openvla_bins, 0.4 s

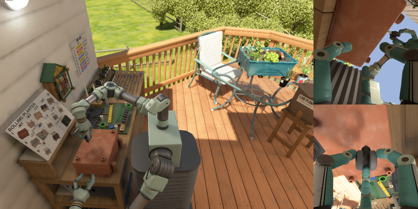R -470 216 1262, 0 79 61, -62 -48 62, 38, tips 0 -28 147, 26 15 146, -20 12 145. L -438 466 1184, 6 -61 79, -86 -43 -27, 62, tips 0 39 147, 34 -19 146, -34 -19 146. Base. Camera 1999, 1 -79 -61

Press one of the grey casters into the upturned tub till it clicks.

98 159 86 127 93 101 41 128 128 128 128 127 127 127 129 128 128 128 128 128 128 128 111 128 128 128 128 128 128 128 128 128 128 128 128
